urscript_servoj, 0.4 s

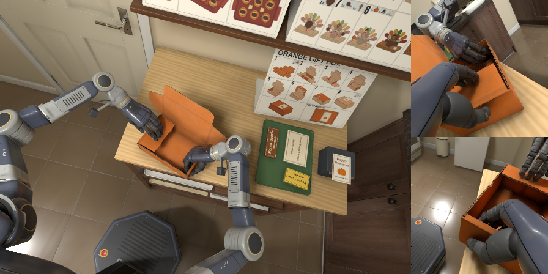R joints 24 64 -71 53 105 -95 -62, 467 -80 943, -43 1 -90, -11 99 7, 2, tips 23 40 123, 26 59 126, 4 55 124, -12 53 120, -28 52 109. L joints 46 74 -86 66 126 -78 -78, 503 151 990, -10 -26 -96, 3 96 -26, 57, tips 15 -34 125, 21 -105 124, 4 -106 125, -12 -107 121, -28 -104 102. Torso joints 632. Base. Camera 269 -149 1876, 35 9 -93, 47 -88 9
servoj([0.4200, 1.1178, -1.2398, 0.9245, 1.8308, -1.6667, -1.0813]) # right
rq_move(250) # right
set_thumb([0.023, 0.040, 0.123]) # right
set_index([0.026, 0.059, 0.126]) # right
set_middle([0.004, 0.055, 0.124]) # right
set_ring([-0.012, 0.053, 0.120]) # right
set_little([-0.028, 0.052, 0.109]) # right
servoj([0.8074, 1.2918, -1.5013, 1.1563, 2.1976, -1.3629, -1.3627]) # left
rq_move(103) # left
set_thumb([0.015, -0.034, 0.125]) # left
set_index([0.021, -0.105, 0.124]) # left
set_middle([0.004, -0.106, 0.125]) # left
set_ring([-0.012, -0.107, 0.121]) # left
set_little([-0.028, -0.104, 0.102]) # left
set_torso([0.632])
set_base([0.000, 0.000, 0.0000])

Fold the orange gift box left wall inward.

servoj([0.4188, 1.1091, -1.2484, 0.9190, 1.8184, -1.6578, -1.0904]) # right
rq_move(255) # right
set_thumb([0.020, 0.068, 0.109]) # right
set_index([0.020, 0.038, 0.117]) # right
set_middle([0.005, 0.049, 0.121]) # right
set_ring([-0.011, 0.051, 0.120]) # right
servoj([0.7014, 1.3651, -1.5507, 1.1025, 2.1598, -1.4237, -1.2284]) # left
rq_move(104) # left
set_middle([0.003, -0.105, 0.126]) # left
set_ring([-0.012, -0.107, 0.122]) # left
set_little([-0.028, -0.105, 0.103]) # left
